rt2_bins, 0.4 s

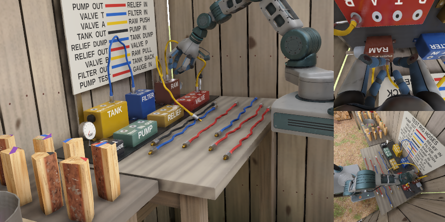R 754 -113 179, 59 16 -79, 43 77 48, 33, tips 0 -26 157, 26 0 157, 0 26 157, -25 0 157. Base. Camera -335 1280 445, 62 -74 -26, -78 -63 -7

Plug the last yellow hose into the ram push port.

0 55 142 130 125 140 123 203 128 128 128 128 128 128 128 128 128 128 128 128 128 128 128
